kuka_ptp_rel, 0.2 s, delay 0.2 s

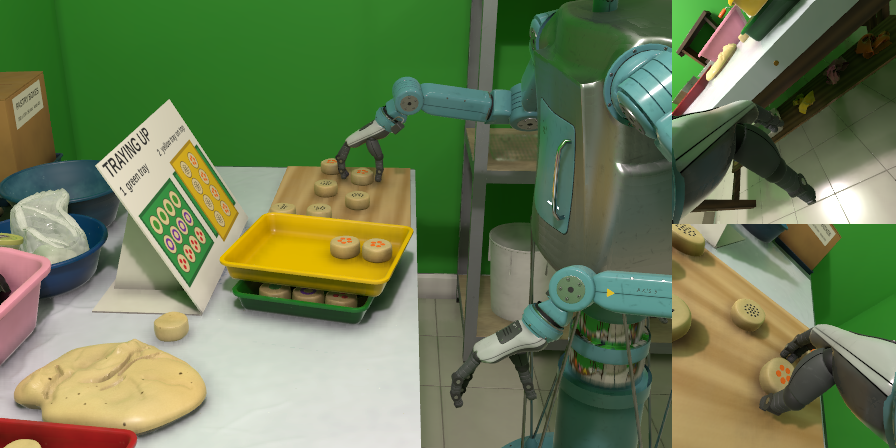R joints -4 47 15 108 33 -66 27, 438 -498 810, 1 0 -100, 93 -37 1, 68, tips 15 5 124, 21 88 126, 4 88 126. L joints -31 28 -14 129 -9 -52 36, 275 240 695, 0 0 -100, -100 0 0, 96, tips 15 12 123, 21 -106 124, 4 -106 125. Torso joints 276. Base. Camera 560 1309 1449, -3 -92 -39, -100 4 -1

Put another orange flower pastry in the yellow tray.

R: GRIP(55.6)
R: SET_thumb({thumb_x 0.0, thumb_y 8.3, thumb_z 0.0})
R: SET_index({index_x 0.1, index_y -7.2, index_z 0.0})
R: SET_middle({middle_x 0.0, middle_y -8.2, middle_z 0.0})
